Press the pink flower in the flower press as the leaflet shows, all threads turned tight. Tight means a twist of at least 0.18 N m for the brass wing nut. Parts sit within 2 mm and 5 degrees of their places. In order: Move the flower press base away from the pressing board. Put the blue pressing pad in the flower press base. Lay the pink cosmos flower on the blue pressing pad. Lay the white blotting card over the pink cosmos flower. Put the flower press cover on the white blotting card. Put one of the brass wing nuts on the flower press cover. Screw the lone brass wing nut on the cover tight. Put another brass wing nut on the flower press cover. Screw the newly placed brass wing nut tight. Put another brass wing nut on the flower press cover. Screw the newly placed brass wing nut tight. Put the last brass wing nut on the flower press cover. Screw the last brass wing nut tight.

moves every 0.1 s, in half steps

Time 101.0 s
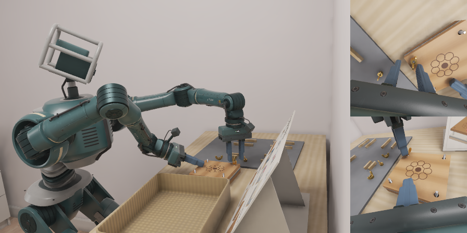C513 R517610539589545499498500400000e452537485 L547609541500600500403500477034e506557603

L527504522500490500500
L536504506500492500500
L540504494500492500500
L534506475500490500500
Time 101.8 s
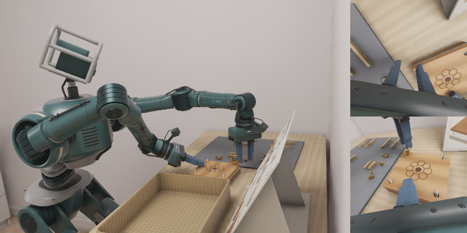C513 R517610539589545498498500400000e452537485 L555609535499600500407499464034e504559589

L473504483500490500500
L469502503500490500500
L469502520500490500500
L474504536500490500500
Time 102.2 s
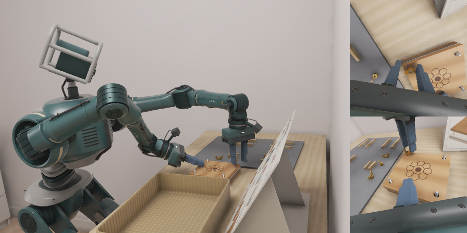C513 R517610539589545499498500400000e452537485 L548609535500600500410500457034e505557596

L481504544501492503500
L498504545501492503500
L516502534502490501500
L529504522502490501500
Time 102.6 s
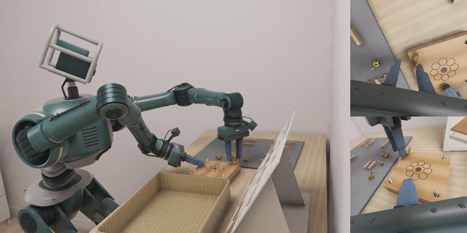C513 R517610539589545499498500400000e452537485 L546609543500600500413500451035e506557605

L536504513500490500500
L539504496500490500500
L534504475500492500500
L526504460500492500500
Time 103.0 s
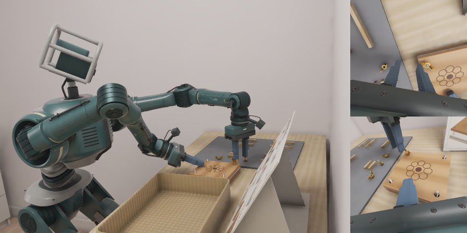C513 R517610539589545498498500400000e452537485 L554609542500600500416500445034e505558596

L518504458500490500500
L500506462500490500500
L484504471500490500500
L472504485500492500500
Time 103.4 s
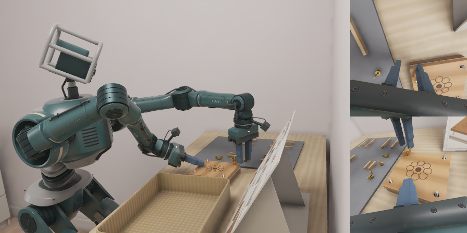C513 R517610539589545498498500400000e452537485 L553609535500600500420500440034e504558591

L464504499500492500500
L464504517500490500500
L469504531501490503500e504488559
L480504541501490503500
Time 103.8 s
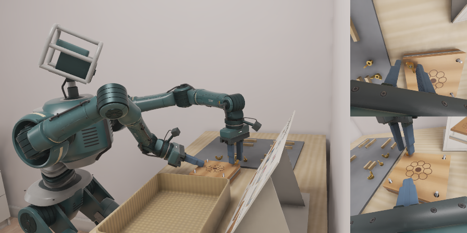C513 R517610539589545499498500400000e452537485 L546610538500600500424500435034e506556601

L496502541500490500500
R494540499 L512504536502490501500
L526504528501492503500
L537504511501492503500
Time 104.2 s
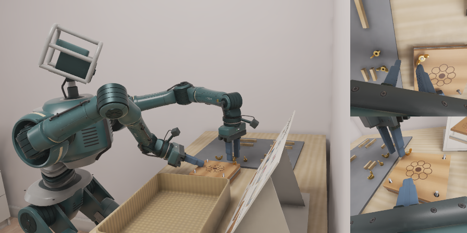C513 R517610539589545498498500400000e452537485 L546609545500600500429500430035e506556608

L542504493500490500500
L539506474500490500500
L534506466500490500500
L517504464500490500500
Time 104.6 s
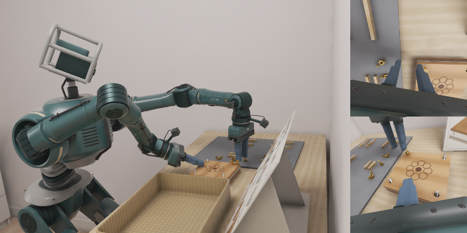C513 R517610539589545498498500400000e452537485 L554610542499600500434499425034e505557598

L499504465501492498500
L482504470501492498500
L473504478500490500500
L463504496499490502500
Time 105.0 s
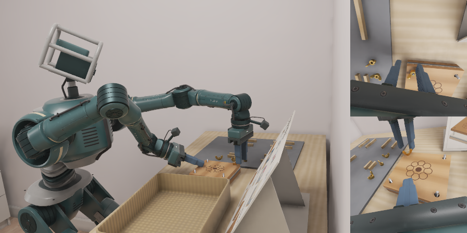C513 R517610539589545498498500400000e452537485 L551610536500600501439500421034e505557594

L462502516500490500500
L463502530500492500500
L474502536501492503500
L493504537501490503500
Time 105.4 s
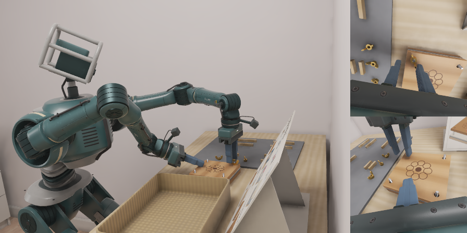C513 R517610539589545499498500400000e452537485 L543610541500600500445500417035e506556605

L511504534501490503500
L528504524502490501500
L538506514500490500500
L543506496500492500500
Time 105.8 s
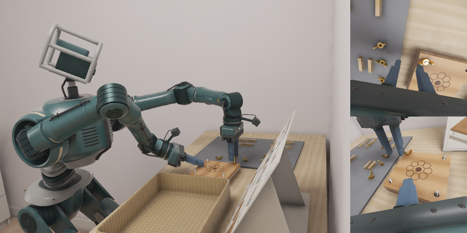C513 R517610539589545499498500400000e452537485 L547610546500600500451500413034e506556608

L542504482500492500500
L534504471500490500500
L519504465500490500500
L501504464500490500500
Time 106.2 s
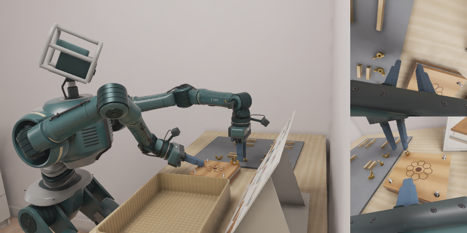C513 R517610539589545498498500400000e452537485 L553610541499600500457500410034e505557598

L488504468500492500500
L472504480500492500500
L462504495500490500500
L461504513500490500500
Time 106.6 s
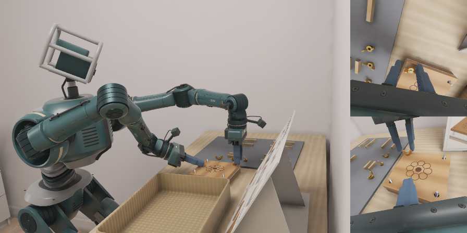C513 R517610539589545498498500400000e452537485 L548610537500600500463500407034e505557599

L468504521502492501500
L483502518
L495502509499498502500
hold
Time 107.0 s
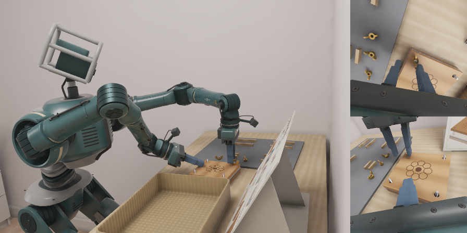C513 R517610539589545499498500400000e452537485 L543610540500600500467500406034e506556605

hold
L513508484502512501500
L520512472502524501500
L515514476502520501500
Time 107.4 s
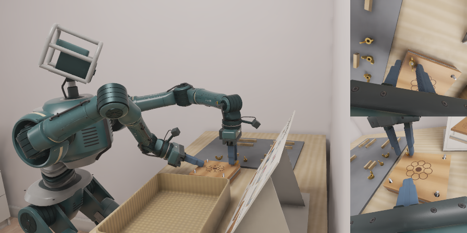C513 R517610539589545498498500400000e452537485 L545611537500600501459500409034e506557601

L507514490
hold
L503508499
hold
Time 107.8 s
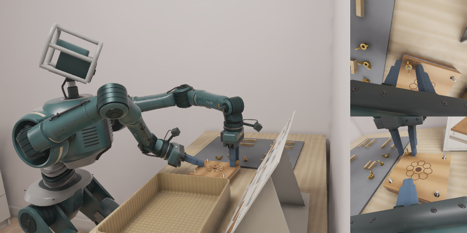C513 R517610539589545498498500400000e452537485 L545612536500600501456501410034e506557599

L504504500499500502466
hold
L503504499
hold
